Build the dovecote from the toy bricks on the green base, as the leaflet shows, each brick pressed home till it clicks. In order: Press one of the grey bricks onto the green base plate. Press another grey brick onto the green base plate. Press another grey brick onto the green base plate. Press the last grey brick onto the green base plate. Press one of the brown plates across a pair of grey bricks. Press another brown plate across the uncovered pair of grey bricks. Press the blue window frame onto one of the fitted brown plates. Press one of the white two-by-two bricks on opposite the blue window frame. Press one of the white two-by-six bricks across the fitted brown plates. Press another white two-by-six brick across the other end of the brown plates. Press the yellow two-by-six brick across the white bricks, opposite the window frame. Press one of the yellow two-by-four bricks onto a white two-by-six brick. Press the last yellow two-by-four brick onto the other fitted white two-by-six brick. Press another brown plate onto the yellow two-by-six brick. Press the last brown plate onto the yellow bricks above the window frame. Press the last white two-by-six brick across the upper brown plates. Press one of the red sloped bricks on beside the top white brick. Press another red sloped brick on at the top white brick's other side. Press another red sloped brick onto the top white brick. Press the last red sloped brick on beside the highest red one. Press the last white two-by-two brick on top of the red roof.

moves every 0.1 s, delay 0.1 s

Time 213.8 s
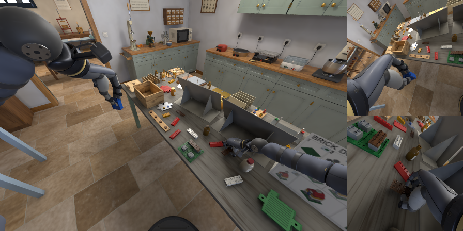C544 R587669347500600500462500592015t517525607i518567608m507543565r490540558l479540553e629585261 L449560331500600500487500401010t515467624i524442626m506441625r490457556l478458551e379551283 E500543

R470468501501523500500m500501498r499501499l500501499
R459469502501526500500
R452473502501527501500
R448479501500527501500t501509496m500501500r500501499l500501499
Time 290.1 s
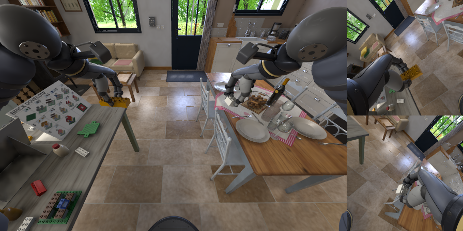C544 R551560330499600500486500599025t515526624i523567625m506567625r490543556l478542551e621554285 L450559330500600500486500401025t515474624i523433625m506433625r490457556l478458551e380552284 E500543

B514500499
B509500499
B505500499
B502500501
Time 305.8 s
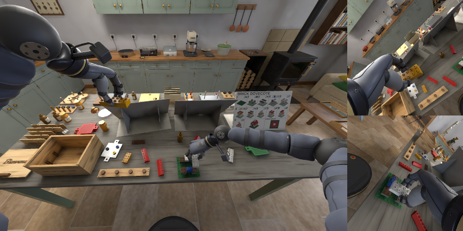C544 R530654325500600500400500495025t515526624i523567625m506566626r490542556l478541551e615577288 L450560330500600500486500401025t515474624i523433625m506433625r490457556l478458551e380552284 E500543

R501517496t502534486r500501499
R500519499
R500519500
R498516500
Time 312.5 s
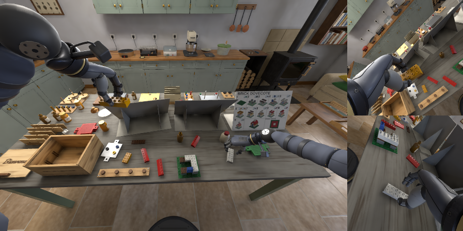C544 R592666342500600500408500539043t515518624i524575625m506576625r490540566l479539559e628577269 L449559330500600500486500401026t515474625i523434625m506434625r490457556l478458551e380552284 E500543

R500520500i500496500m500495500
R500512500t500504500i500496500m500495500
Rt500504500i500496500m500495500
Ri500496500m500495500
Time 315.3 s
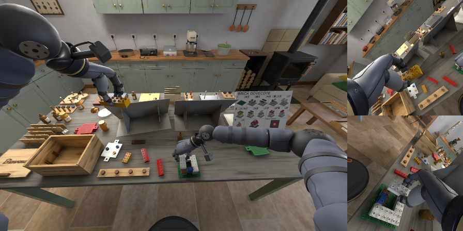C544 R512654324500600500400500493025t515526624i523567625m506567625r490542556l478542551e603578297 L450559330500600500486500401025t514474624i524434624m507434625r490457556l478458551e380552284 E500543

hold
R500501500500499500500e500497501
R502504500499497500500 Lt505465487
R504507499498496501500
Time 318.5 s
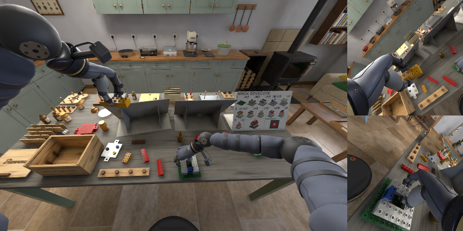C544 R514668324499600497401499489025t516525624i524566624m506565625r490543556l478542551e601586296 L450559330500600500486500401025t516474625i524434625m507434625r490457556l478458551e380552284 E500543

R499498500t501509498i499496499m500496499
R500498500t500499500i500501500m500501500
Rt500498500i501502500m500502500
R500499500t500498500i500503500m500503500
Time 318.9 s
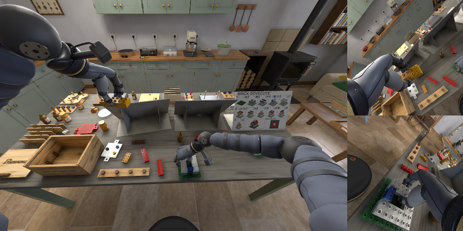C544 R514668324499600497401499489029t516523625i524567625m506567625r490543556l478542551e601586296 L450559330500600500486500401025t516474625i524434625m507434625r490457556l478458551e380552284 E500543

R500495500500501500500t500500499i500501500m500501500
R501482500500504500500t500494500i500506500m500505500r500499501l500499501
R504468500500508500500m500507500r500498504
R509454501500515499500t499496500i500505500r500499503l500499504e521468496
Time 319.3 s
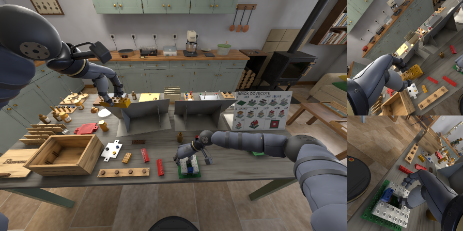C544 R515660324499600497400499495039t516518624i524573625m506572625r490542558l478541551e604582296 L450560330500600500486500401025t516474625i524434625m507434625r490457556l478458551e380552284 E500543

R515445502500521499500r500499507l500499504e526459492 L502502499
R519441503500524499500l501499506e529461485 L512513500500499500500
R520440503500526500500t500501500i500501500e528466480 L524526500500498500500
R522440504500526500500r500500502l501499504 L534537501500497500500
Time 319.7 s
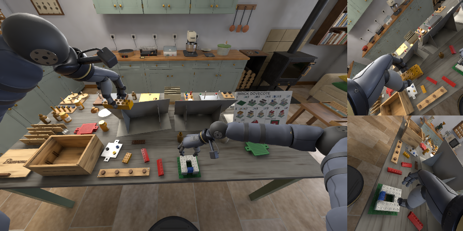C544 R522635325500600499404500529043t515517624i524575625m506575625r490541564l479539558e616565290 L455565330500600500488500401025t516474625i524434625m507434625r490457556l478458551e383554287 E500543

R522440505500526499500r500500502l500500502 L539543502500497500500
R522440504499526499500l500500501 L541546502500497500500
R522440504499526500500 L541546501500497500500
R522440504500526499500e511475483 L540547500500497500500
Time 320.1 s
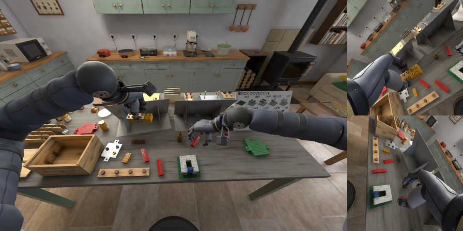C544 R532609327499600499422500563042t515518624i524576625m506575625r490541566l479539559e624555280 L471584331500600499492499400025t516474625i524434625m507434625r490457556l478458551e394562297 E500543

R522440504500526499500e507473486 L540547500501496500500
R523440504500526499500e504474488 L539547501501496500500
R524440504499526500500e503476489 L540547501500497500500
R523440504499525500500e500475492 L540547501500497499500
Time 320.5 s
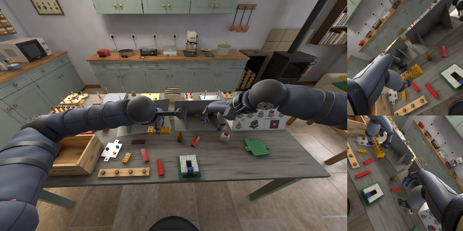C544 R542584329499600500452500588042t515518624i524576625m506575625r490541566l479539559e627544274 L489604331499600499497499400025t516474625i524434625m507434625r490457556l478458551e409573305 E500543

R523442505500525499500 L539547501501497499500
R520448504500523499500 L538548501501497500500
R516457503499518499500 L538548501500497500500e538525503
R509475502499510499500 L537549501500497500500e538523501
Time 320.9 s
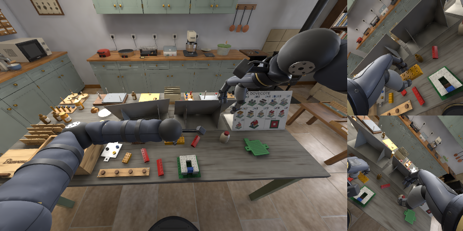C544 R551562330500600501483499598042t515518624i524576625m506575625r490541566l479539559e626535273 L505625332500600500502500400025t516474625i524434625m507434625r490457556l478458551e425584308 E500543

L536549501500496499500e537524497
L533549501500497499500e534524494
R500500500500500500500 L528546501501497500500e530522492
L517539500501498500500e520518492
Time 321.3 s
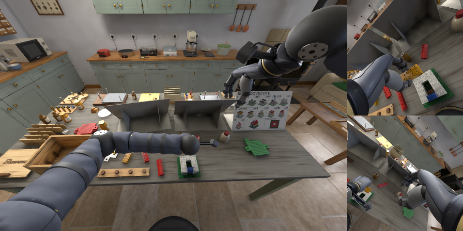C544 R551560330500600500486500599042t515518624i524576625m506575625r490541566l479539559e625534273 L518644332500600499506499400025t516474625i524434625m507434625r490457556l478458551e437592307 E500543

L508530500e510514493
L502516501500499499500e503507496
hold
L499500501
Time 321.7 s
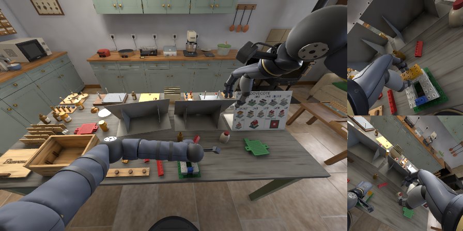C544 R551559331500600500486500599042t515518624i524576625m506575625r490541566l479539559e626534273 L522654332500600500508500400025t516474625i524434625m507434625r490457556l478458551e443598304 E500543

hold
hold
hold
R499500500 L500506500500502501500
L500512500499503501500
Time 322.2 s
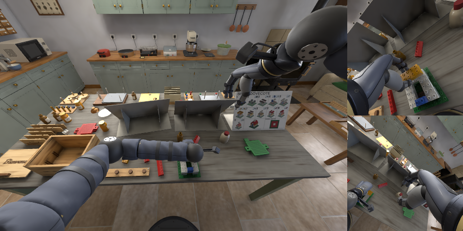C544 R551560331500600500486500599042t515518624i524576625m506575625r490541566l479539559e625534273 L522655333500600500508500400025t516474625i524434625m507434625r490457556l478458551e443598304 E500543

L500514499
L500513500
L500510500
L500507500
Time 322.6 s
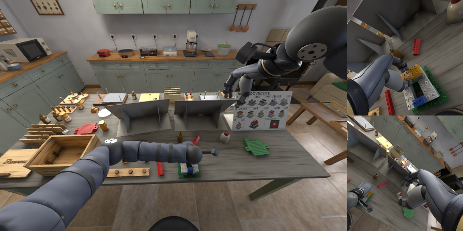C544 R551560331500600500486500599042t515518624i524576625m506575625r490541566l479539559e625534273 L522660332499600499505499400025t516474625i524434625m507434625r490457556l478458551e443600303 E500543

hold
hold
hold
hold
hold
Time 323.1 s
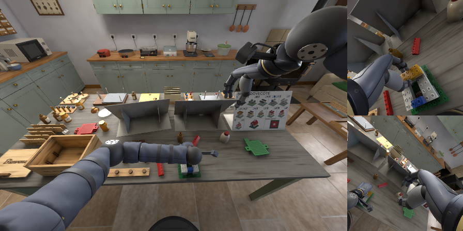C544 R551560331500600500486500599042t515518624i524576625m506575625r490541566l479539559e625534273 L522661333499600499506499400025t516474625i524434625m507434625r490457556l478458551e443600303 E500543

hold
L500502500
L500505500
L500508499
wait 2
L500506500
L500505500
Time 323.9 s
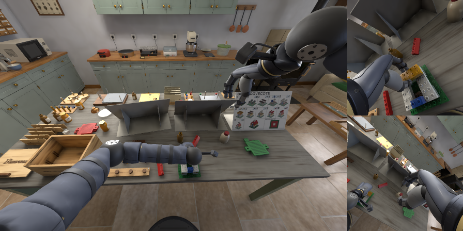C543 R551560331500600500486500599042t515518624i524576625m506575625r490541566l479539559e626534273 L522662333500600499506499400025t516474625i524434624m507434625r490457556l478458551e444601303 E500543

L500504500
hold
L500503500
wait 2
L500501499t501481495i498508498m500508498
L500500499t500499500i500501500m500501500
L500500500t500502500i500499500m500499500
Lt500503500i501498500m500498500
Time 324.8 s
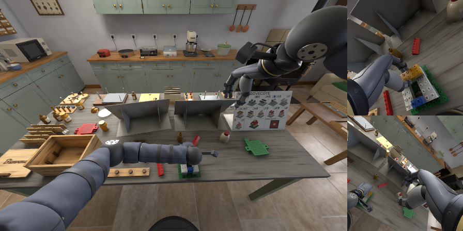C544 R551560331500600500486500599042t515518624i524576625m506575625r490541566l479539559e625534273 L522661332499600499506499400028t516476625i524433625m507433625r490457556l478458551e443601302 E500543

L499498499t500503500i500496500m500496500
L499496499t500508499i500491500m500492499r500501502l500501501
L500488500500500501500t500505500m500493500r500503503l501502505e500492505
L500482501i500496500m500496500r500502506l500501503e500489507
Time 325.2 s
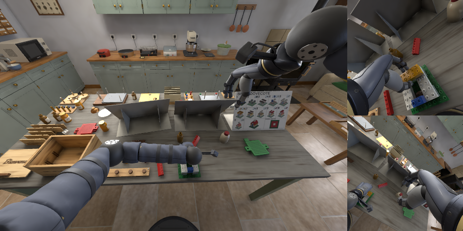C544 R551560331500600500486500599042t515518624i524576625m506575625r490541566l479539559e625534273 L522660332499600499505499400037t516480625i524428625m507429625r490457556l478458551e443600303 E500543

L500486500t499499500i500500501r500501504l501501506
Ll500501504
Li500501500r500500502
Lr500500502l500500502
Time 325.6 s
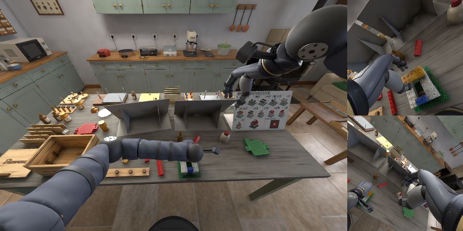C544 R551559331500600500486500599042t515518624i524576625m506575625r490541566l479539559e625534273 L521655332498600499505499400043t515482624i524424626m507425625r490459562l479460557e443597304 E500543

Lt500499500r500500502
Lt516494501i501489500m499495502r500500502
L501500500t541473493i502468496m499479503r500502517l501501506
Lt552452477i502446483m499453498r496476549l497493530
Lt536437460i501450477m499440484r493425549l487459544
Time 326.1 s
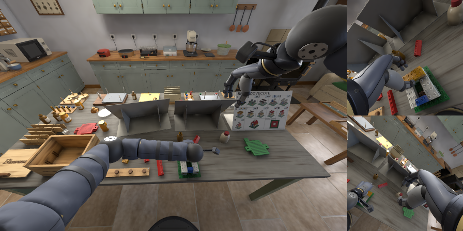C544 R551559331500600500486500599042t515518624i524576625m506575625r490541566l479539559e625534273 L522655332498600499505499400046t544468623i525403624m506411628r491462575l479461563e443597304 E500543

Lt497436455i501466477m498452480r493402519l478425523
Lt486458469i500485487r496420483l484430499
Lt490483486i500495495m499489491r500471485l494466490
Lt498500501i497506507m500501501r500494495l500490493
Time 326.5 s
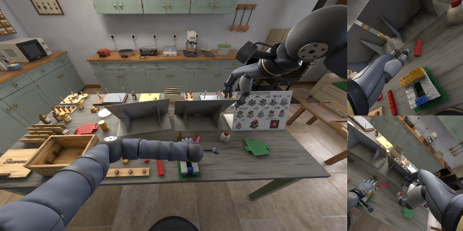C544 R551559331500600500486500599042t515518624i524576625m506575625r490541566l479539559e625534273 L522655332498600499505499400028t561401577i527360600m504355610r483367609l459394598e443597304 E500543

Lt499516511i491536525m499542518r501520512l501505503
Lt489529514i490569528m500589503r504570511l507538511
Lt476541507i494576517m502593465r506593477l515571492
Lt467544495i500557502m503557451r506571451l516565465
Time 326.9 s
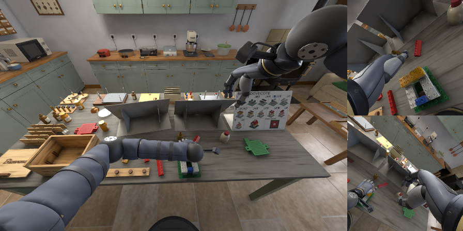C544 R551559331500600500486500599042t515518624i524576625m506575625r490541566l479539559e625534273 L522655332498600499505499400000t555412586i518393623m503399626r484389617l461397599e443597304 E500543

Lm502517467r503528458l519531457
Lt488515496i501510498r501504483
Lt496504498i500506498m500501495r500501493l501500493
L500501500t499502499r500500495l500500498
